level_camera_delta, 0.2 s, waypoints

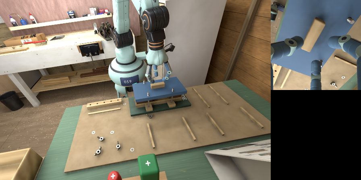R 71 336 519, 4 100 4, 8 4 -100, 44, tips 0 -30 146, 26 15 146, -26 15 146. Base. Camera 522, -7 61 79, 99 11 0

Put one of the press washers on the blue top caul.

R500497500500500500501t500500500i500500500m500500500 B500500500
